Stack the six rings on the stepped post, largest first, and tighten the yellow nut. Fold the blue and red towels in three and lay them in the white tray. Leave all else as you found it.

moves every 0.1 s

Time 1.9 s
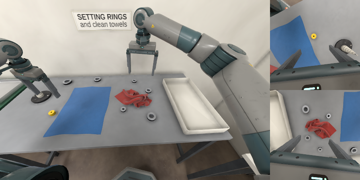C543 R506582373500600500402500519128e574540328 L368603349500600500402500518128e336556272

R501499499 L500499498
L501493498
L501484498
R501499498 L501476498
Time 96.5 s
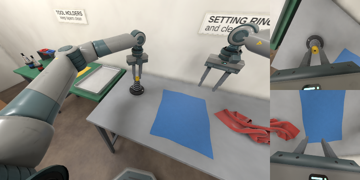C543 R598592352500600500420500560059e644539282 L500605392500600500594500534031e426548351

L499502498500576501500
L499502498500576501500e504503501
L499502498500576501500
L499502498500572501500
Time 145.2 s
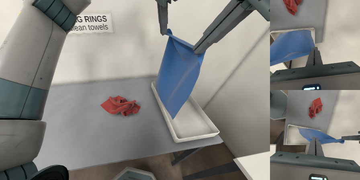C543 R543528323488589544479454586002e625496275 L530528376530590532472477593002e431506339

B524458478
B520464481
B517471485
B513478489
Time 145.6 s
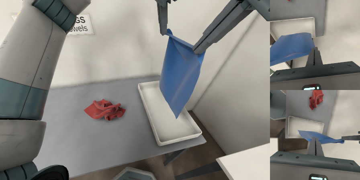C543 R543528323488589544479454586002e628496275 L530528376530590532472476593002e434506340

B509484492
B505491496
hold
hold
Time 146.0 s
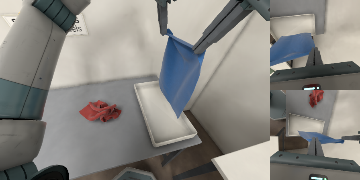C543 R543528323488589544479454586002e628496276 L530528376530590532472476593002e434506340

hold
hold
hold
R500499499500500500500 L500499499500500500500
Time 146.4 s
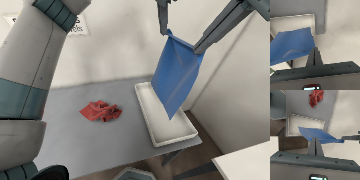C543 R543528323488589544479454586002e629496276 L530528376531590532472477593002e435506340

hold
hold
hold
hold
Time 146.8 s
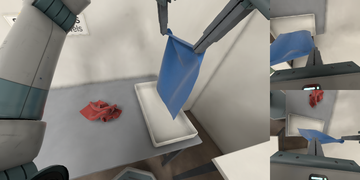C543 R543528323488589544478454586002e629496276 L530528375531590531472477593002e435506341

hold
hold
R499501499
hold
